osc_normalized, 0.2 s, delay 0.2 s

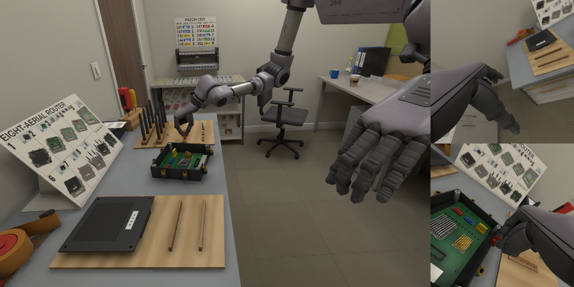R 441 -420 960, 3 -2 -100, 81 -59 3, 0, tips 15 39 123, 21 53 125, 5 51 125, -12 42 57, -28 40 51. L 470 280 1172, 0 0 -100, -97 26 0, 96, tips 15 12 123, 26 -106 124, 5 -106 125, -16 -106 122, -40 -102 103. Base. Camera 796 379 1366, -47 -74 -47, -83 55 -3

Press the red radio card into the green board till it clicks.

[0.254, 0.160, -0.062, -0.009, -0.019, -0.039, 1.00, 0.000, 0.000, 0.000, 0.000, 0.000, 0.000, 0.000, 0.000, 0.000, 0.000, 0.000, 0.000, 0.000, 0.000, 0.000, 0.000, 0.000, 0.000, 0.000, 0.000, 0.000, -1.00, 0.000, 0.000, 0.000, 0.000, 0.000, 0.000, 0.000, 0.000, 0.000, 0.000, 0.000, 0.000, 0.000, 0.000, 0.000, 0.000, 0.000, 0.000]
